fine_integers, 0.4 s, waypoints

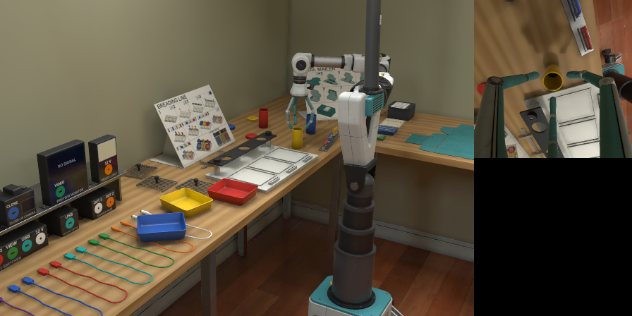R 450 -367 963, 0 0 -100, -66 75 0, 68, tips 0 -40 199, 35 20 200, -35 20 199. Base. Camera -685 2014 1794, 49 -80 -35, -85 -53 0
44978,-36721,96256,-11000,29397,-16,6752,0,-4024,19924,3491,1996,19962,-3471,1992,19934,0,0,0

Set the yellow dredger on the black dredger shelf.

44941,-36746,93349,-11003,29401,2,6793,0,-4082,19923,3524,2010,19966,-3484,1985,19938,17,-3,0
